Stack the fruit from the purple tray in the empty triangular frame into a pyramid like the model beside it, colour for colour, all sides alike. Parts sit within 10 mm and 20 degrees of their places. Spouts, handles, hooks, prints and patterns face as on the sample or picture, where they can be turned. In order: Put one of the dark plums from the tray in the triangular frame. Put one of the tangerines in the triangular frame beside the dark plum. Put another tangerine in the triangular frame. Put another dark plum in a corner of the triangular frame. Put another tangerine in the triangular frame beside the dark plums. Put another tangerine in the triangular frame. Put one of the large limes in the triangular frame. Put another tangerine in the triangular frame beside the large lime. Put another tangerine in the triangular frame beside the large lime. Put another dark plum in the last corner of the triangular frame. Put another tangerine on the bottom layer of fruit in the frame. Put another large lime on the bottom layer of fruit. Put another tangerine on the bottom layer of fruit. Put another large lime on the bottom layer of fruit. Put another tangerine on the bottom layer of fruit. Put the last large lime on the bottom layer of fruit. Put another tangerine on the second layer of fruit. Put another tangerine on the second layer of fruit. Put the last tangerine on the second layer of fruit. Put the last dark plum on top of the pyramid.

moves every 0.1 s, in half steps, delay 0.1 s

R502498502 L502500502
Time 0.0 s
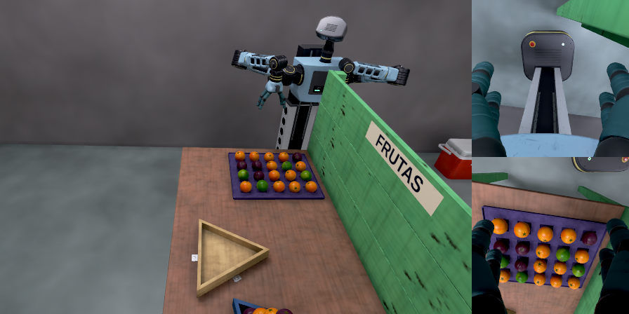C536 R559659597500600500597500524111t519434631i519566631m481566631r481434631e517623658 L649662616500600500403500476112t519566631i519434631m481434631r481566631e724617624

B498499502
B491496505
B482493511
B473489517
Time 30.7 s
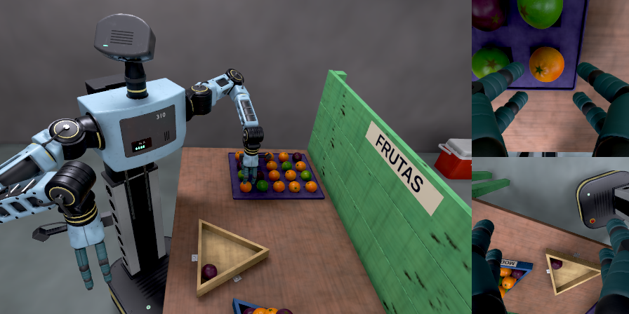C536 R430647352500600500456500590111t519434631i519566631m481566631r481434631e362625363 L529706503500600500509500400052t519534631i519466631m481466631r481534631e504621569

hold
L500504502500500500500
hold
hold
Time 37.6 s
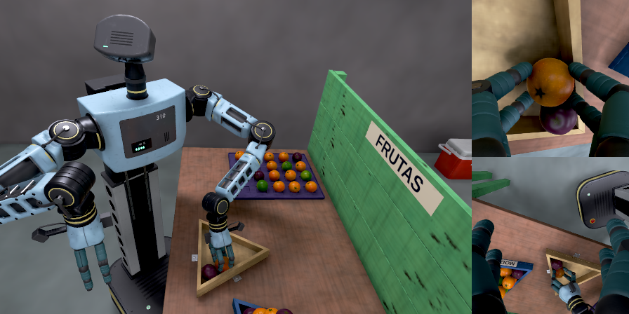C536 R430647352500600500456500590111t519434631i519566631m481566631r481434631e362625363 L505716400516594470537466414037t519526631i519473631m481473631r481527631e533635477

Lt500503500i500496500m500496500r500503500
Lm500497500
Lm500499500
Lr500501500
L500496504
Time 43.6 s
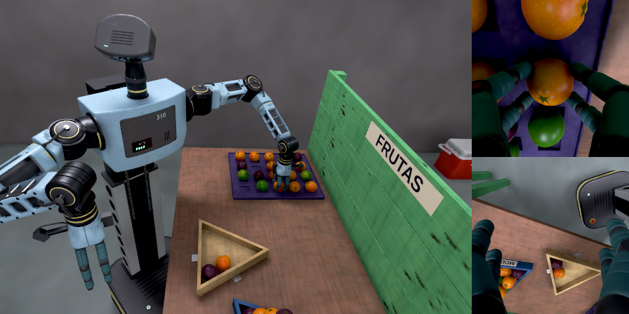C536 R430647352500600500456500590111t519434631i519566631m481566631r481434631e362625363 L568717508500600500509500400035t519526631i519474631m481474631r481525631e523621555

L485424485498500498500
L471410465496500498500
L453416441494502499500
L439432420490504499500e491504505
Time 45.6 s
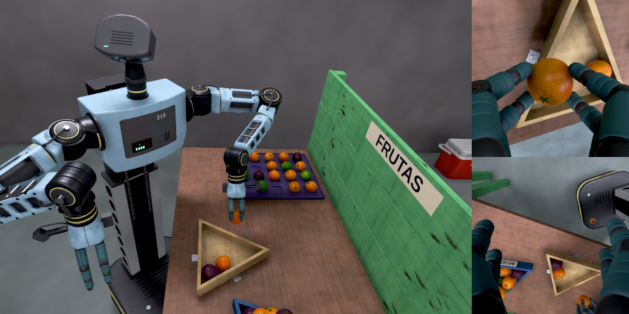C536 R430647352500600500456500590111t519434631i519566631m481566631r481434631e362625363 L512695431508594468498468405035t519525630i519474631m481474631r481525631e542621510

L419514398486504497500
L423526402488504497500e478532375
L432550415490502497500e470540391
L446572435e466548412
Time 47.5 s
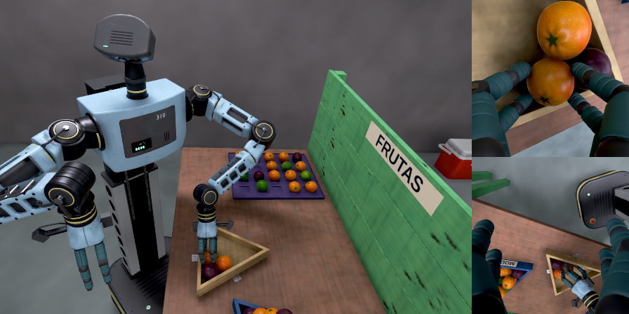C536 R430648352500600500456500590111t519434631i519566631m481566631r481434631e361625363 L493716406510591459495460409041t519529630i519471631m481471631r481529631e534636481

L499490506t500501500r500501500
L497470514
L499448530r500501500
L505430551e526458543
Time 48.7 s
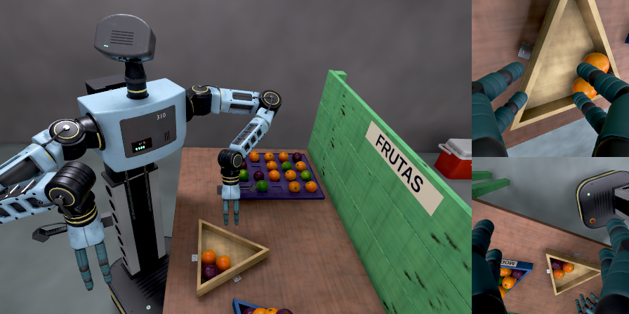C536 R430647352500600500456500590111t519434631i519566631m481566631r481434631e361625363 L515698439509593463498463407053t519534630i519465631m481465631r481534631e540622525

L576496610506496503500
L572496611508496503500
L568496615508496503500
L561496616508496503500e409504608
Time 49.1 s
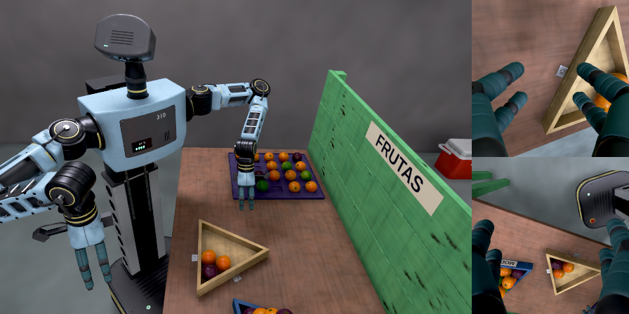C536 R430647352500600500456500590111t519434631i519566631m481566631r481434631e361625363 L529697461507594467501467406053t519534630i519465631m481465631r481534631e528621549

L555496620506496503500
L549496621506496503500
L542496627506496503500
L538496628508496503500e400498559
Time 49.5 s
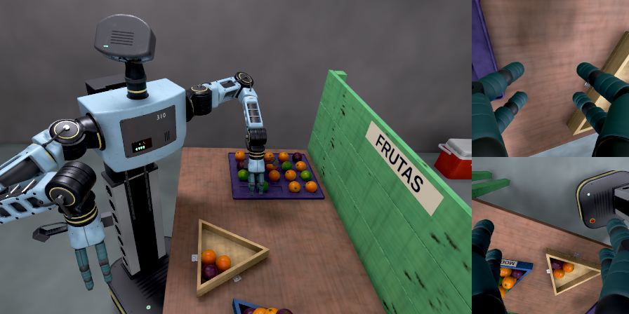C536 R430647352500600500456500590111t519434631i519566631m481566631r481434631e362625363 L538696482506595470504470405053t519534630i519465631m481465631r481534631e510621565

L534498630508496503500e405498545
L528500629508496503500e408498538
L524504629506496503500
L522510631506496503500
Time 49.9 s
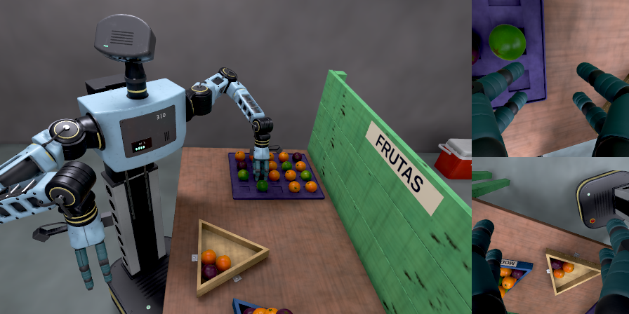C536 R430647352500600500456500590111t519434631i519566631m481566631r481434631e362625363 L543696505505596473507473404053t519534630i519465631m481465631r481534631e493621573

L518522624506496501500
L515538614e455500508
L510548589
L505552553502500500500
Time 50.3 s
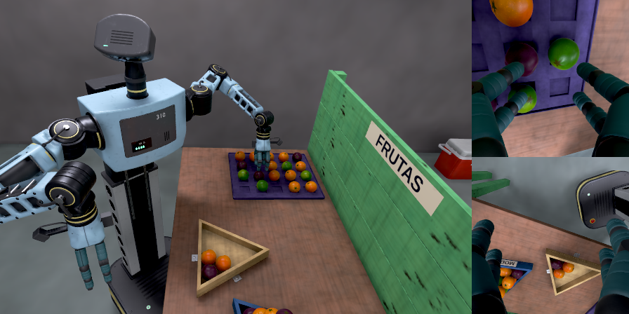C536 R430647352500600500456500590111t519434631i519566631m481566631r481434631e362625363 L546702522505597475508475404053t519534630i519465631m481465631r481534631e483620575

L502542522
L499524506
hold
hold
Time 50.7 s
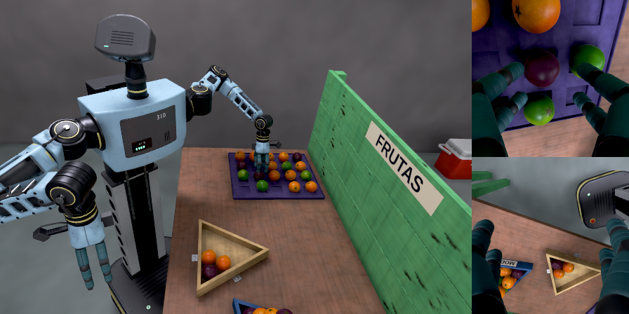C536 R430647352500600500456500590111t519434631i519566631m481566631r481434631e362625363 L546707525505597476508476403053t519534630i519465631m481465631r481534631e485620575

hold
L496514504
L496530504502498500500t500496500i500504500m500504500r500496500
L496542504t500497500i500505500m500505500r500495500e514508497
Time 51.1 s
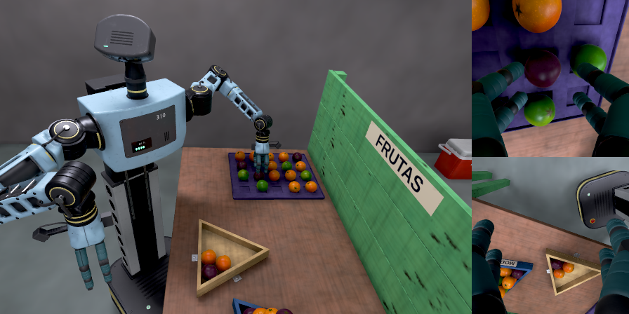C536 R430647352500600500456500590111t519434631i519566631m481566631r481434631e362625363 L546710526505597476508476403051t519534630i519466631m481466631r481534631e486621575

L498544504i500503500m500503500r500497500e512516497
L498538502t500497500i500505500m500505500r500495500e512512497
L498530502500500498500t500500501i500500501m500500501r500499500
Lt500500501r500501500
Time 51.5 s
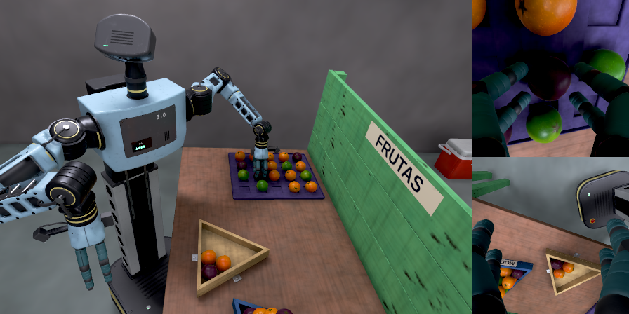C536 R430647352500600500456500590111t519434631i519566631m481566631r481434631e362625363 L546717526505597477509476403044t519531631i519470631m481470631r481529631e488623574

L498506500i500499500m500499500
Lr500501500
L498500502t500495500i500505500m500505500r500495500
Lr500495500
Lt500494500i500505500m500505500r500495500
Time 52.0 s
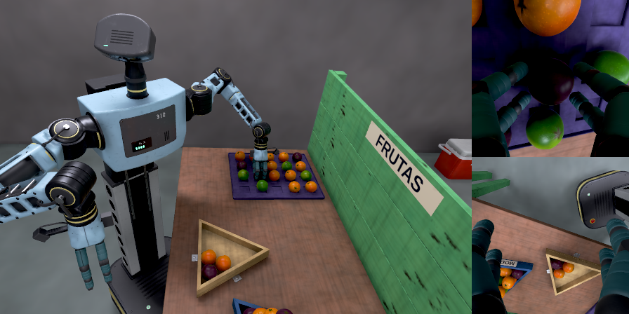C536 R430647352500600500456500590111t519434631i519566631m481566631r481434631e362625363 L545718526506597477509476403039t519528631i519472631m481472631r481528631e489623574

Lt500499500i500505500m500501500r500501500
Lt500497499i500504499m500505499r500496499
Lt500494498i500509498m500510498r500490498
L500496500i500507498m500508498r500492498
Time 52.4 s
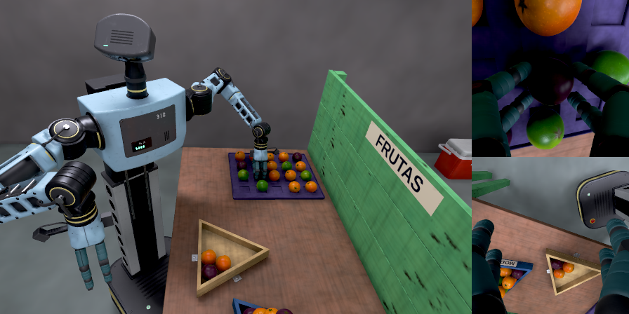C536 R430647352500600500456500590111t519434631i519566631m481566631r481434631e362625363 L545718526506597477509476403036t519526631i519474631m481474631r481527631e489623574

L500474500t500495499
L498448496
L490420477502500500500e475482506
L483408450506500501500i500507498m500508498r500493499e488484503
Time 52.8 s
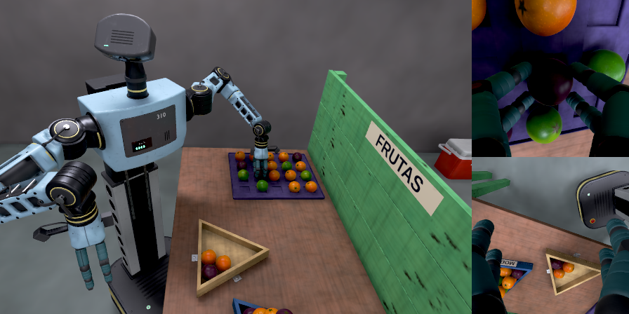C536 R430647352500600500456500590111t519434631i519566631m481566631r481434631e362625363 L546712525506597477509477403035t519526631i519474631m481474631r481526631e486621575

L474416417512498501500t500495499i500508498m500509498r500492499e520486496
L466434392518498502500t500494499i500509498m500510498r500491498e557494487
L461456376520498504500e595500475
L458472371520498502500e623506453
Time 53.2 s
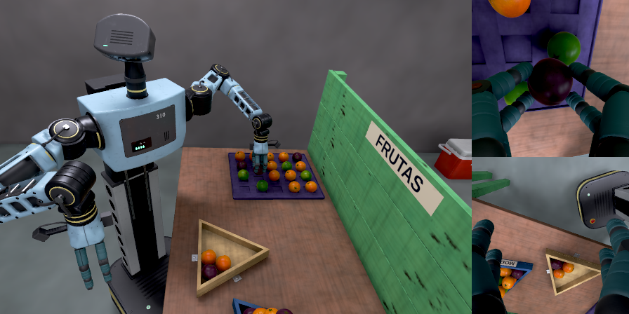C536 R430647352500600500456500590111t519434631i519566631m481566631r481434631e362625363 L541698511505599485510485402034t519525631i519475631m481475631r481525631e494619573

L454484371522498502500e643510433
L450490373522498502500
L444494374522498502500
L437496376520498502500
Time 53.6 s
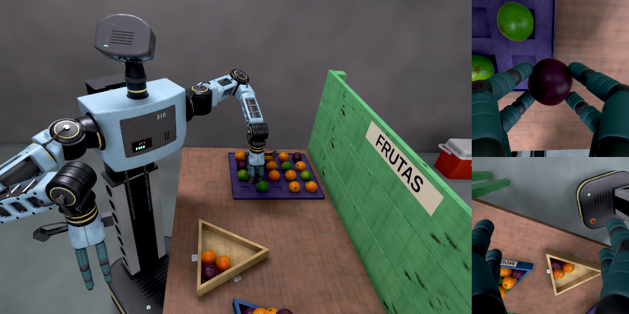C536 R430647352500600500456500590111t519434631i519566631m481566631r481434631e362625363 L533696488504600499511499401034t519525631i519475631m481475631r481525631e520620558

L431496377520498502500
L427496381520498502500
L423496384522498502500e574498306
L418498388522498502500e547500304
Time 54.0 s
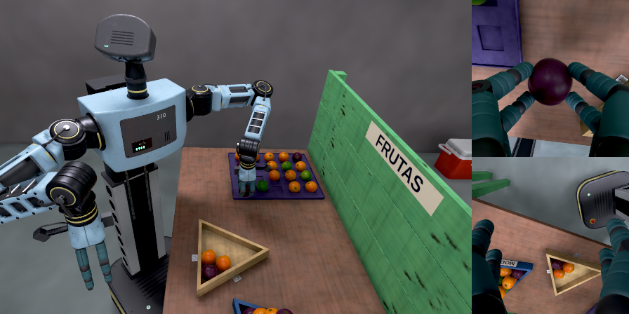C536 R430647352500600500456500590111t519434631i519566631m481566631r481434631e362625363 L520695464503599515513514402034t519525631i519475631m481475631r481525631e540621526

L414500391522498502500e520504307
L412504393520498502500e495516317
L409510397518498502500e474518327
L409522401516498501500e457528341
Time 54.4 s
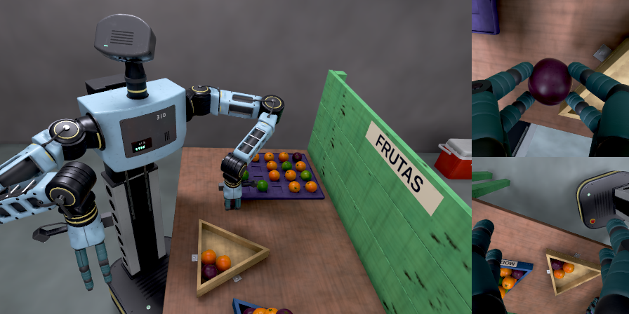C536 R430648352500600500456500590111t519434631i519566631m481566631r481434631e362625363 L507696447502596527514527405034t519525631i519475631m481475631r481525631e541622492

L416544414512498501500
L428568429
L456580458502500502500
L482582482
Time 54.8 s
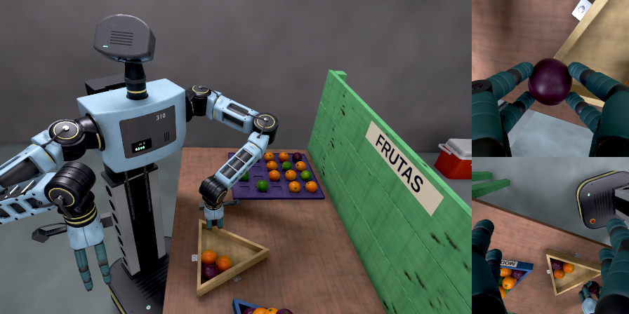C536 R430648352500600500456500590111t519434631i519566631m481566631r481434631e361625363 L492704432502594535515534407034t519525631i519475631m481475631r481525631e531630472

L496566498
L502548502
L502524504
hold
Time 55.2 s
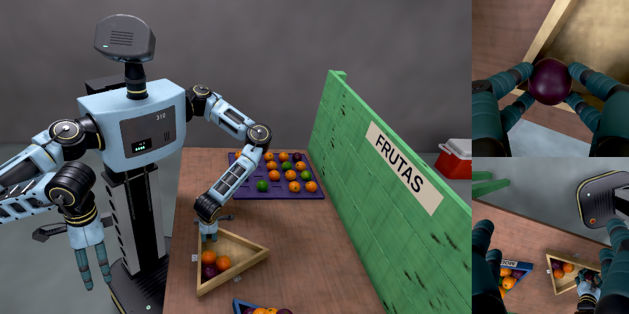C536 R430647352500600500456500590111t519434631i519566631m481566631r481434631e361625363 L491715430501594535514535407034t519525631i519475631m481475631r481525631e529635470

hold
L500500502
hold
Lt500496499i500507498m500507498r500494498
Lt500499500i500502500m500502500r500498500
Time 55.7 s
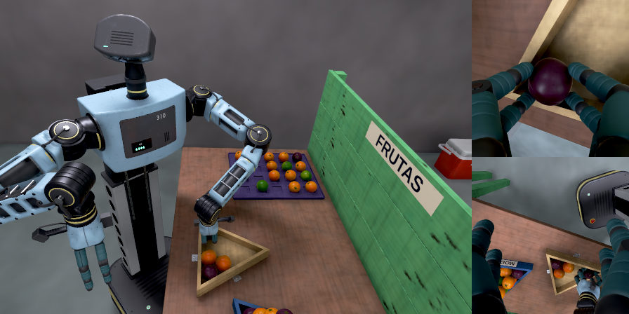C536 R430647352500600500456500590111t519434631i519566631m481566631r481434631e361625363 L491716430501594535514534407035t519526631i519475631m481474631r481526631e529635471

Lt500501500i500499500m500499500r500501500
Lt500503500i500497500m500497500r500503500
Lt500504500i500496500m500496500r500504500
hold
Lr500501500
Lr500501500
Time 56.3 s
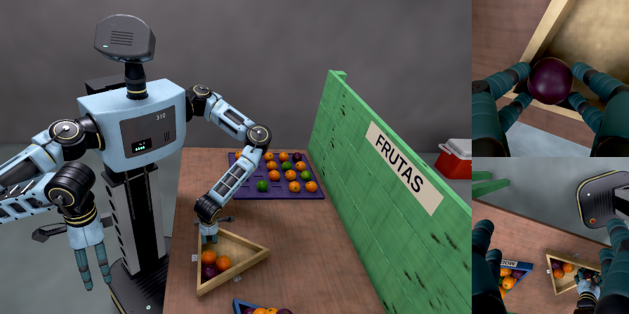C536 R430647352500600500456500590111t519434631i519566631m481566631r481434631e361625363 L491716430501594535514534407043t519530631i519471631m481471631r481529631e529635471

L500496502i500499500
L500478502
L503456506
L520432520
L543422538498500500500t500505500i500495500m500495500r500505500
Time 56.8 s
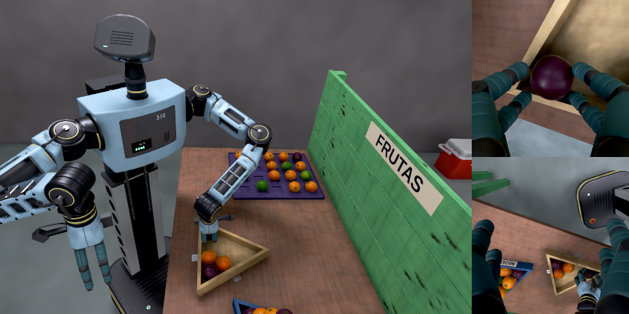C536 R430648352500600500456500590111t519434631i519566631m481566631r481434631e361625363 L492709431501594534514534407043t519530631i519470631m481470631r481530631e531632472

L569430559494500499500
L587448575492500499500
L599466584490502501500
L602478588490502501500
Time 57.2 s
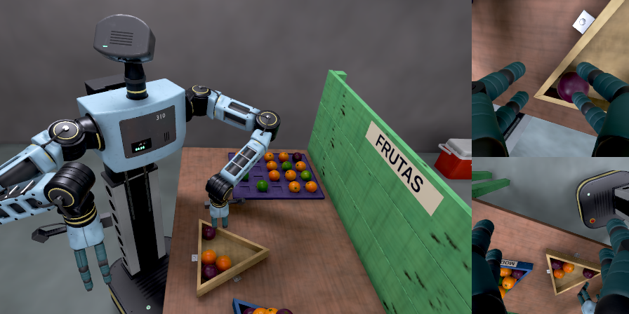C536 R430648352500600500456500590111t519434631i519566631m481566631r481434631e361625363 L504700440501595530514530406052t519535631i519466631m481466631r481534631e540624491

L604488588490502501500
L604492590490502501500
L604496588490502499500e491484634
L604496588488502499500e480484627
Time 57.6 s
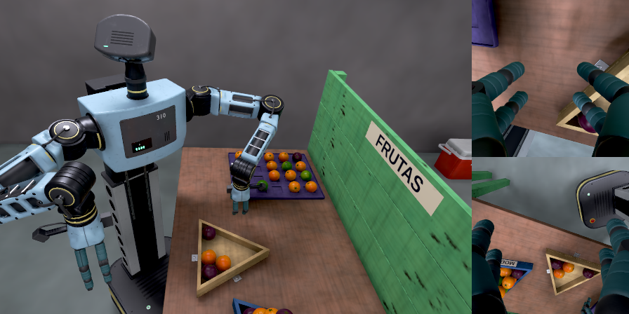C536 R430647352500600500456500590111t519434631i519566631m481566631r481434631e361625363 L524697457500598522513522403053t519535631i519466631m481466631r481534631e542621516

L604498590490502499500
L604498590488502499500
L604496588490502499500
L604496588488502499500
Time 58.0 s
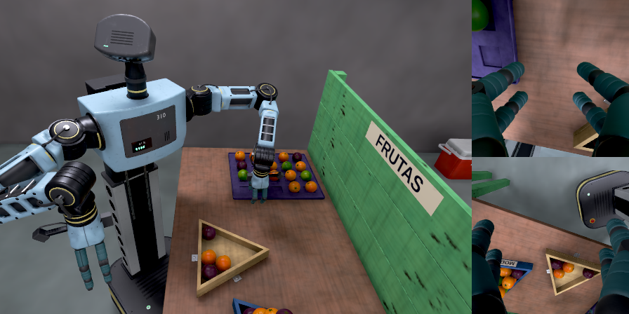C536 R430647352500600500456500590111t519434631i519566631m481566631r481434631e361625363 L541697471500599515512515402053t519535631i519466631m481466631r481534631e535620538

L604496588488502499500
L604498588488502499500
L604498588490502499500
L604502588490502499500
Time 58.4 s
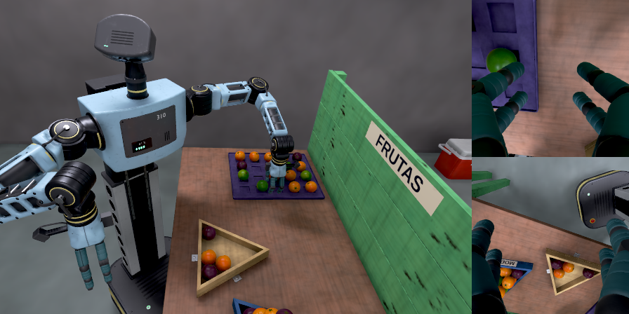C536 R430647352500600500456500590111t519434631i519566631m481566631r481434631e362625363 L562697488500600507510507401053t519535631i519466631m481466631r481534631e528620549

L602506586488500499500
L600514586490500499500
L593528579492500499500
L582544568
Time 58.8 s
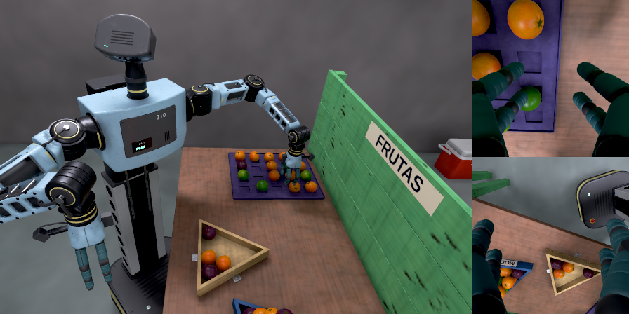C536 R430647352500600500456500590111t519434631i519566631m481566631r481434631e362625363 L578698501499600501510501401053t519535631i519466631m481466631r481534631e526620551

L556552545
L528552523
L507534507
hold
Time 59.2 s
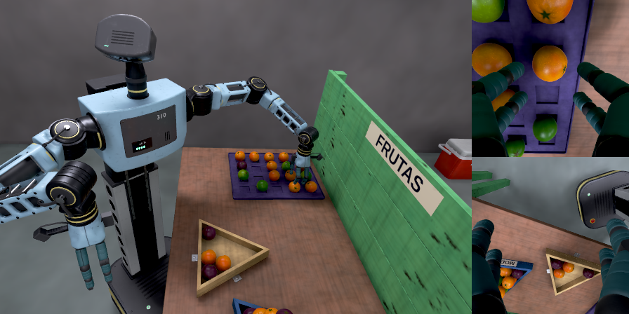C536 R430647352500600500456500590111t519434631i519566631m481566631r481434631e362625363 L587707509499600500510500400053t519535631i519466631m481466631r481534631e529621548

hold
hold
L498500500
L498502500
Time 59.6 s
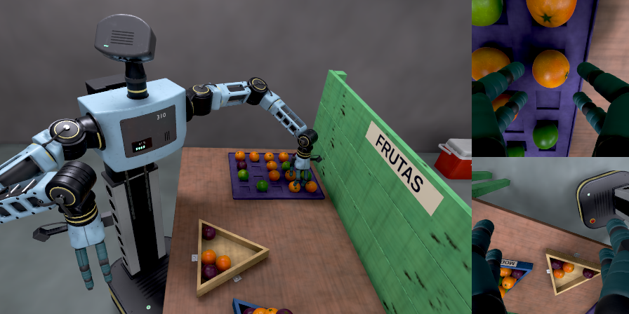C536 R430647352500600500456500590111t519434631i519566631m481566631r481434631e362625363 L587708509500600500510500401053t519535631i519466631m481466631r481534631e529621547

L496514500500502498500
L496526500t500496500i500504500m500503500r500496500
L496536500i500505500m500506500r500495500
L498540500i500503500m500503500r500497500
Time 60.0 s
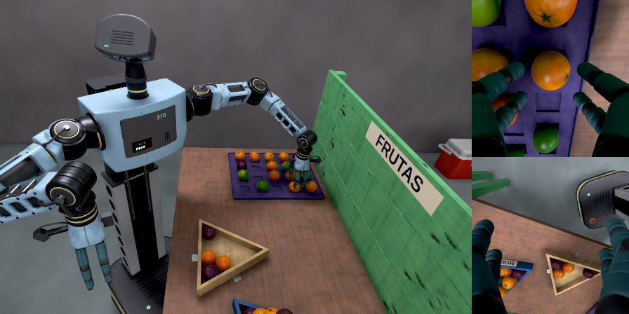C536 R430647352500600500456500590111t519434631i519566631m481566631r481434631e362625363 L587711509501600500509500400049t519533631i519467631m481467631r481533631e530622546

L498536500t500497499i500505499m500505499r500495499
L498528500t500499500i500501500m500499500r500500501
Li500499500m500499500r500501500
hold
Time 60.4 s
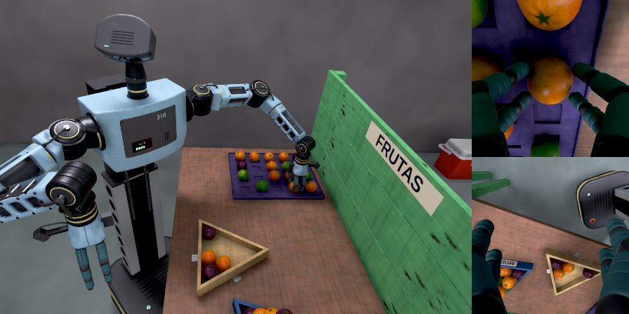C536 R430647352500600500456500590111t519434631i519566631m481566631r481434631e362625363 L587718509500600500509500400043t519530631i519471631m481470631r481530631e531623544

hold
Lt500495500i500505500m500505500r500495500
Li500505500r500495500
Lt500495500m500505500
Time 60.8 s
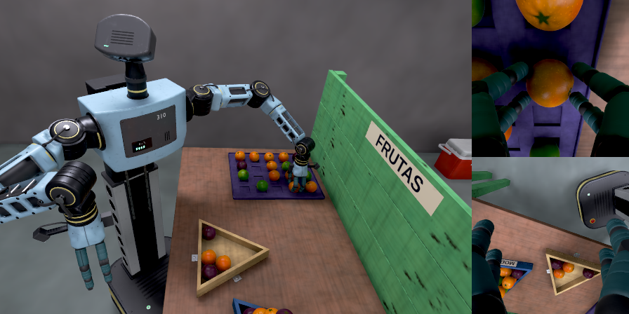C536 R430647352500600500456500590111t519434631i519566631m481566631r481434631e362625363 L587718509501600500509500400039t519527631i519472631m481471631r481528631e531623544

Lt499500500i500499500m500499500r500495500
Lt500497499i500505499m500505499r500496499
Lt500494498i500510498m500511497r500491498
L498496502t500493498i500512497m500512497
L498476502
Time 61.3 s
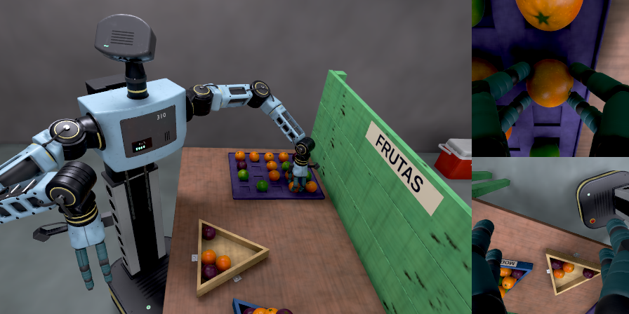C536 R430647352500600500456500590111t519434631i519566631m481566631r481434631e362625363 L587718508501600500509500400036t519526631i519473631m481473631r481526631e531623544

L494450497i500509498m500510498r500491498
L481422484498504502500
L463406468500510504500
L441414446499522506500
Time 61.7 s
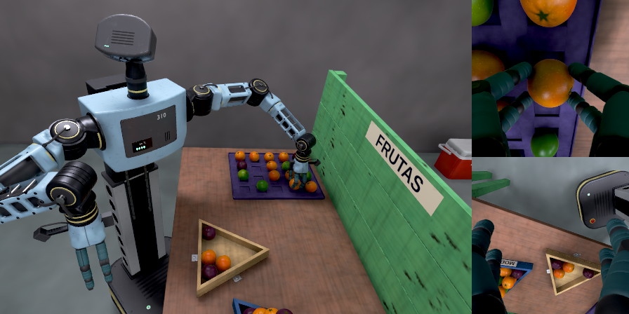C536 R430647352500600500456500590111t519434631i519566631m481566631r481434631e362625363 L585709507500600499508499400035t519526630i519474630m481473631r481526631e528621549

L424432429499530508500
L412456415499538510500
L406470409499542512500
L404484409497544514500
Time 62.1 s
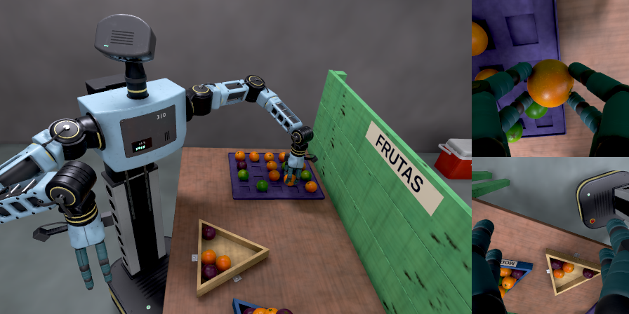C536 R430647352500600500456500590111t519434631i519566631m481566631r481434631e362625363 L572698494496600500489499401035t519526630i519474630m481473631r481526631e527620550

L402492408497544514500
L402496408495544514500e530500461
Re500496498 L400496406495544514500e533496451
L400496408495542514500e533496443
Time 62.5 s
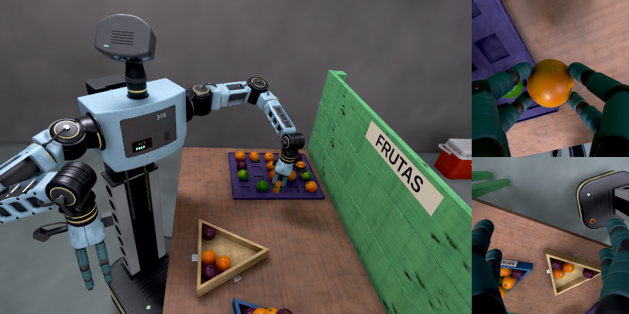C536 R430647352500600500456500590111t519434631i519566631m481566631r481434631e361625363 L553696476488599500460495408035t519526630i519474630m481473631r481526631e532620544

L402496408493542511500e536494437
L402496408493542511500e533498429
L402496408491542513500e534496421
L402498408491542513500e530500414
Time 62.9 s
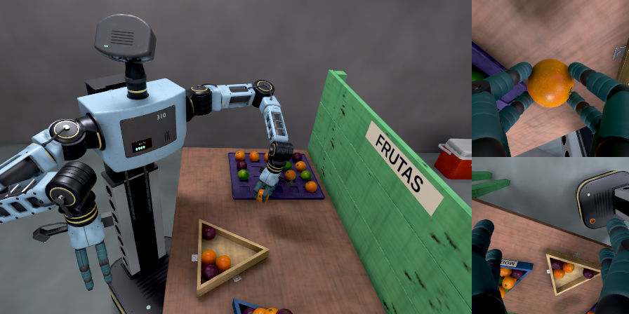C536 R430647352500600500456500590111t519434631i519566631m481566631r481434631e361625363 L538696461482598501441490420035t519526630i519474630m481473631r481526631e538619532

L402498408489542513500
L402498408489542513500
L402498408489542513500
L402500408487542513500
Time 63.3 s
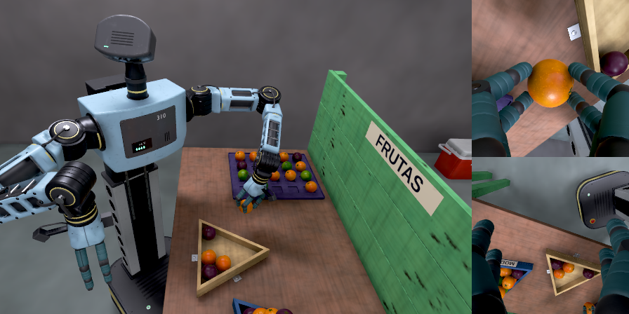C536 R430647352500600500456500590111t519434631i519566631m481566631r481434631e361625363 L519695443474597501422480441035t519526630i519474630m481473631r481526631e542620515

L402504408487542513500
L402512408487538513500
L404524411487534511500e484524388
L417548422489522509500
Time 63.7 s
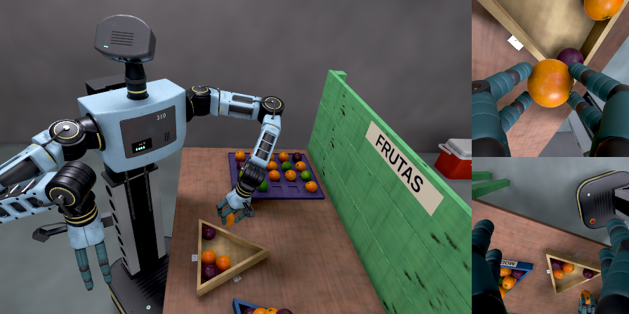C536 R430647352500600500456500590111t519434631i519566631m481566631r481434631e361625363 L504697428468595502413472460035t519526630i519474630m481473631r481526631e541623496

L433572439493514505500
L457582464
L479578484
L494562497
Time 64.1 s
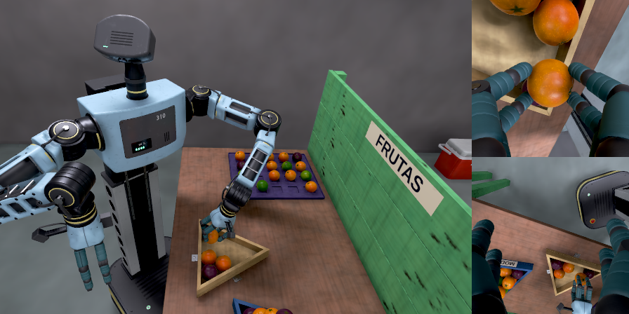C536 R430648352500600500456500590111t519434631i519566631m481566631r481434631e361625363 L493710418466594502411468469035t519526630i519474630m481473631r481526631e537631484

L500544502
L500522504
L500510504
L500502502
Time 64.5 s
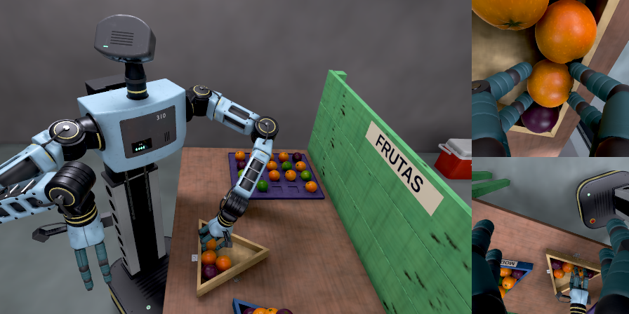C536 R430647352500600500456500590111t519434631i519566631m481566631r481434631e361625363 L493716418466594501411468469035t519526630i519474630m481473631r481526631e536634483

L500500502498500500500
hold
hold
Lt500496500i500507499m500507499r500493499
